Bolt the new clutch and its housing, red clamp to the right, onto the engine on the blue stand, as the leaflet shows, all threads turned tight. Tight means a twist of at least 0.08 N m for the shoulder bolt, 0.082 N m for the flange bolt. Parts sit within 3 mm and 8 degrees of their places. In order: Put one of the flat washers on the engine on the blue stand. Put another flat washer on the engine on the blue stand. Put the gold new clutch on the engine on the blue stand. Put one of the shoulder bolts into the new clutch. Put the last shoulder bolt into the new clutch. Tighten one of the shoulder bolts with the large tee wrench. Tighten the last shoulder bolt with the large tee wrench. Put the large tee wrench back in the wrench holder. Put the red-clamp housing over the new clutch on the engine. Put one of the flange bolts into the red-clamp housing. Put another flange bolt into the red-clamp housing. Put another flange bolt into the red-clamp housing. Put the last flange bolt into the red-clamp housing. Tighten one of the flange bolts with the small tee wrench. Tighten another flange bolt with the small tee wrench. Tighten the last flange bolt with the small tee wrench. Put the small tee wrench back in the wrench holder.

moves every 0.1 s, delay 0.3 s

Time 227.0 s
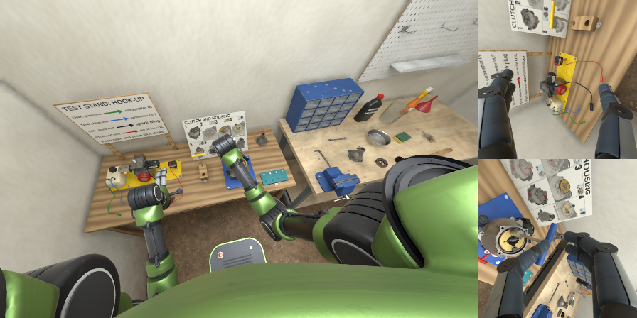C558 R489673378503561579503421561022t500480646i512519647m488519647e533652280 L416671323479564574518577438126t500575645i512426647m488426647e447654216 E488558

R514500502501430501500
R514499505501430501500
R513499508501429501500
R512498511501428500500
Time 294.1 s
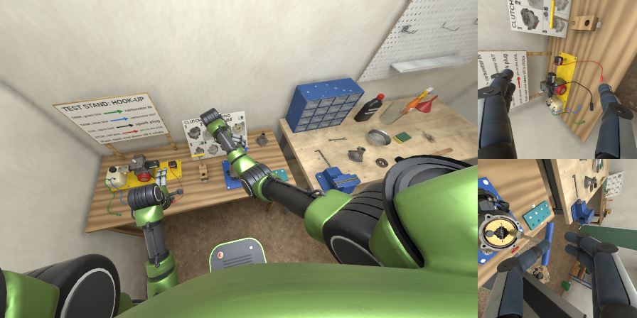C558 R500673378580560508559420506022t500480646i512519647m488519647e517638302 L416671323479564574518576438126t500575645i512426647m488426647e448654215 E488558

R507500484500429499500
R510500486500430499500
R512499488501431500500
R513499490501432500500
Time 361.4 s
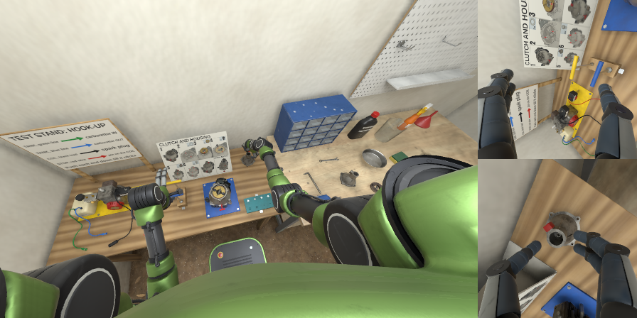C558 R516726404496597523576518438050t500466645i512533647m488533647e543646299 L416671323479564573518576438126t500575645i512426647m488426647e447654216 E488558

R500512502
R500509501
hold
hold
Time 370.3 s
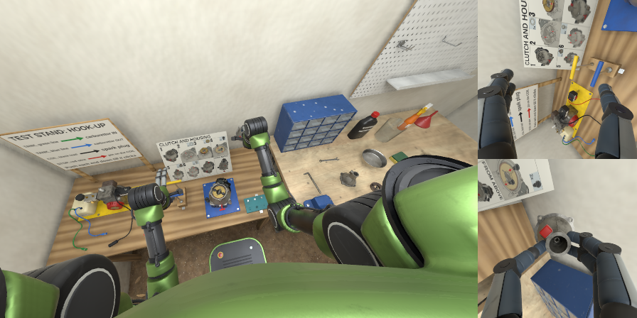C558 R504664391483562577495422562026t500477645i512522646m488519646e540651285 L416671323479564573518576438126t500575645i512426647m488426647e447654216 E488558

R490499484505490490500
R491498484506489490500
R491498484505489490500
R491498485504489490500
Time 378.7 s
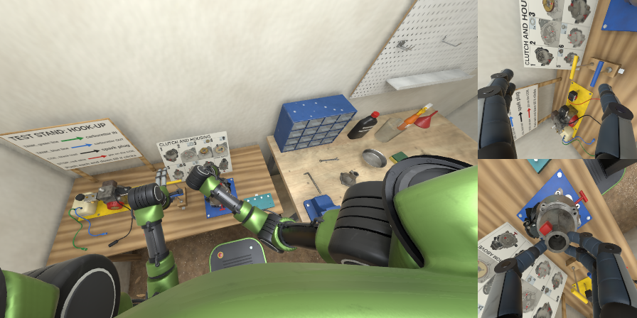C558 R467694333502600500463501407025t500478645i512522646m488517645e530653270 L416671323479564574518576438126t500575645i512426647m488426647e447654216 E488558

hold
R501500499
hold
hold
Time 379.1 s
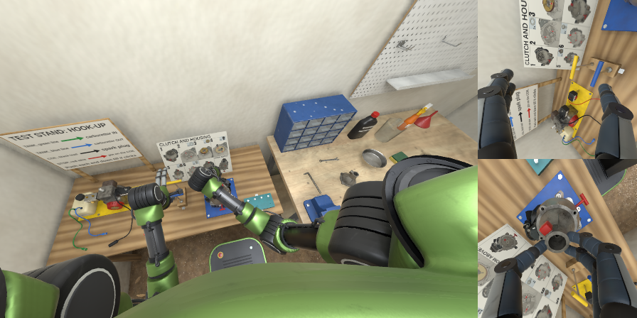C558 R468696333502600500463501407025t500478645i512522646m488517645e532654269 L416671323479564573518576438126t500575645i512426647m488426647e447654216 E488558

R500498499501500500500
hold
R500498498501500499500
R500498498501500499500
hold
R500499499
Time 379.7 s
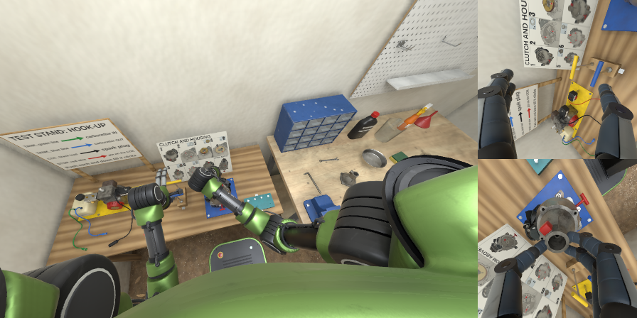C558 R468696333502600501463501407025t500477645i512522646m488517645e532654269 L416671323479564573518576438126t500575645i512426647m488426647e447654216 E488558

hold
hold
R501499499
hold
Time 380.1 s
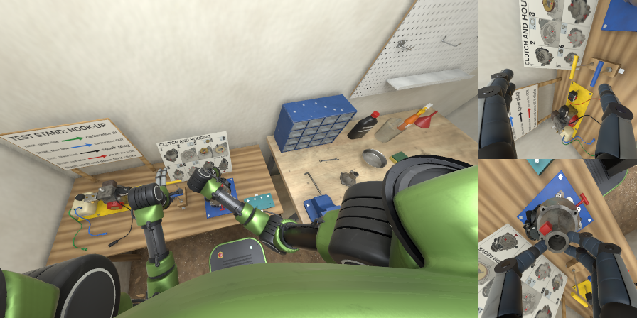C558 R468696333503600501463502407025t500477645i512522646m488517645e532654269 L416671323479564573518576438126t500575645i512426647m488426647e447654216 E488558

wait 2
R501498500
R502498501499501500500
hold
R502498501499501500500
R501499500
hold
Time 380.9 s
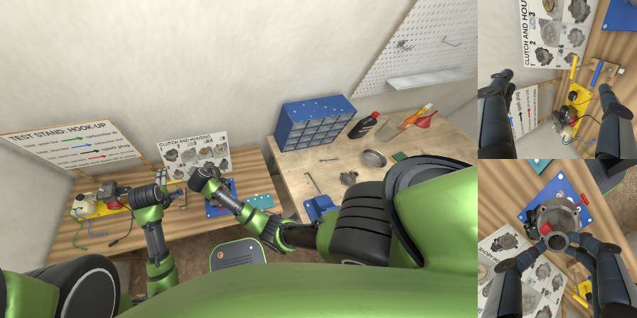C558 R468696333502600501463502407025t500477645i512522646m488517645e532653269 L416671323479564573518576438126t500575645i512426647m488426647e447654216 E488558

hold
Rt500512496i500485495m500498499
hold
hold
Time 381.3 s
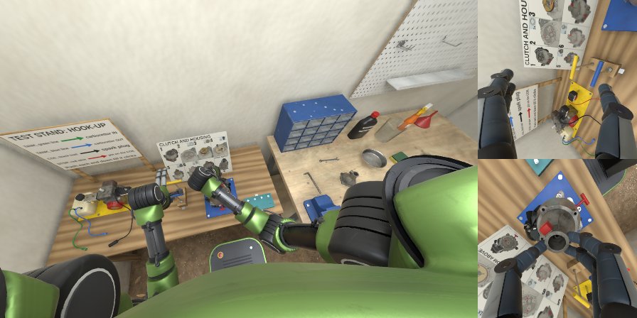C558 R468696333502600500462501407025t500477645i512522646m488517645e531653270 L416671323479564574518576438126t500575645i512426647m488426647e447654216 E488558

hold
hold
R500499498
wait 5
R501498498501499501500
hold
R501499498
hold
R502500499
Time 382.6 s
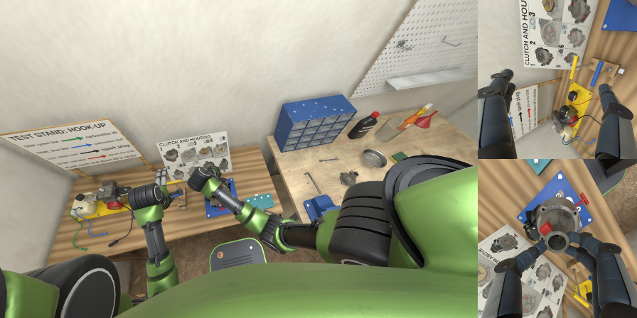C558 R468696333502600500463501407025t500478645i512522646m488517645e532653270 L416671323479564573518576438126t500575645i512426647m488426647e447654216 E488558

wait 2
R501501499t500506498i500492498m500499500
Rt500499500i500499500m500499500
Rt500498500i500501500m500502500
Rt500497500i500503500m500503500
R501500499t500497500i500504500m500505500
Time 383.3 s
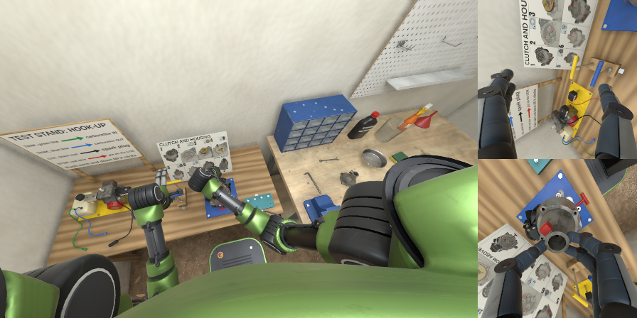C558 R468696333502600501463501407026t500477645i512522646m488517645e532654269 L416671323479564574518576438126t500575645i512426647m488426647e447654216 E488558

Rt500492500i500508500m500510501
Rt500492500i500508500m500512501
Rm500510501
hold
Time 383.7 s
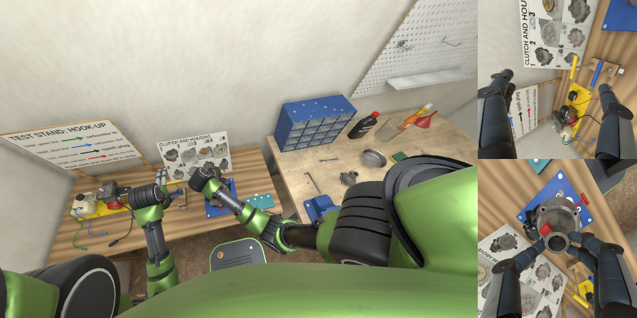C558 R468697333502600501463501407033t500473645i512526646m488521645e532654269 L416671323479564573518576438126t500575645i512426647m488426647e447654216 E488558

Rm500503500
Rm500502500
hold
hold
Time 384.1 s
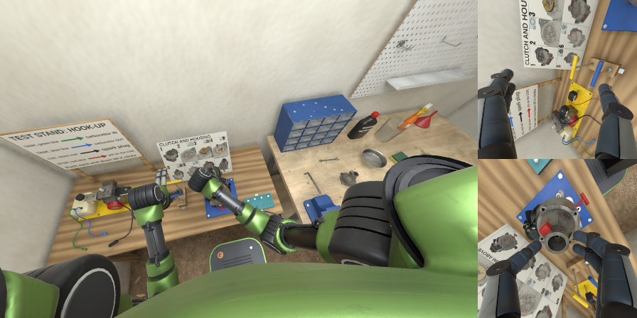C558 R468696333502600501463501407049t500466645i512533646m488532646e532654269 L416671323479564574518576438126t500575645i512426647m488426647e447654216 E488558

hold
R501496499
R501491499
R501484499
R501479499
R500478499
R500482499
R500489499
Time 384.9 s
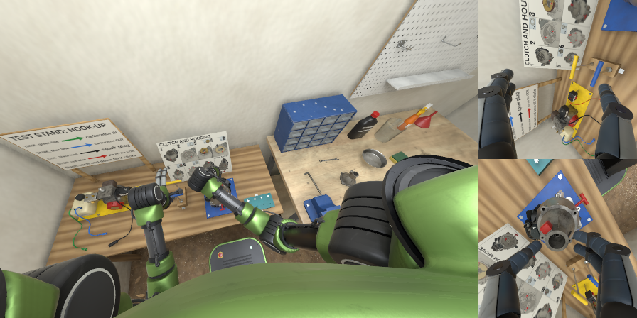C558 R468694333502600501463501407050t500466645i512533646m488533646e532654269 L416671323479564574518576438126t500575645i512426647m488426647e447654216 E488558

R501495499
hold
hold
hold
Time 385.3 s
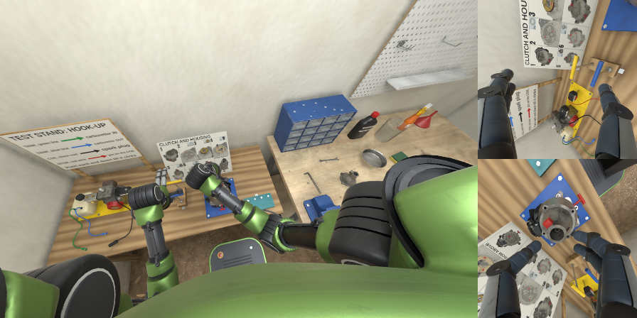C558 R468688333502600501463501407050t500466645i512533646m488533646e531653270 L416671323479564574518576438126t500575645i512426647m488426647e447654216 E488558

R501494499
R501490499
hold
R501495499
R501498499
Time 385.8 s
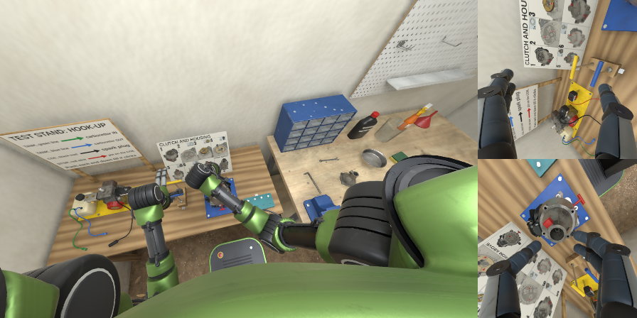C558 R468688333502600501463501407050t500466645i512533646m488533646e531653270 L416671323479564573518576438126t500575645i512426647m488426647e447654216 E488558

hold
hold
hold
B497497500
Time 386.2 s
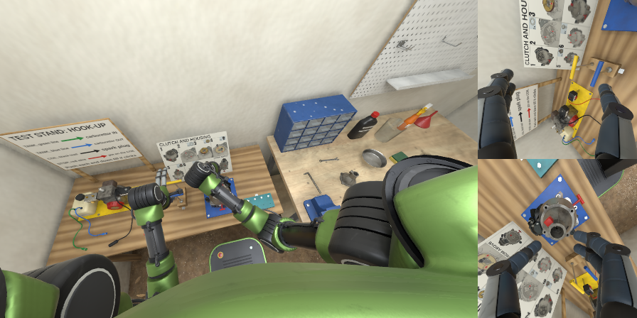C558 R468685333502600501463501407050t500466645i512533646m488533646e530653270 L416671323479564573518576438126t500575645i512426647m488426647e447654216 E488558

B487491500
B473482500
B463474500
B458470500
B460472500
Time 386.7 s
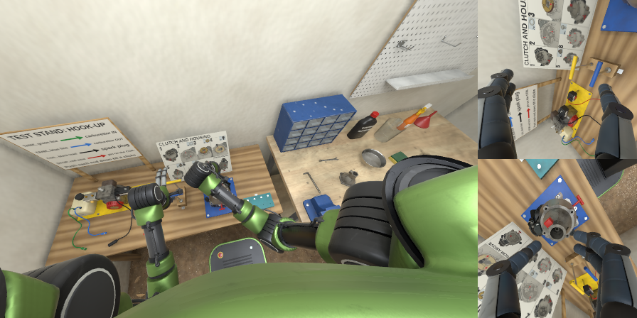C558 R469686332502600500463501407050t500466645i512533646m488533646e532653269 L417672322479565573518576438126t500575645i512426647m488426647e449654214 E488558

B469478500
B483488500
hold
hold
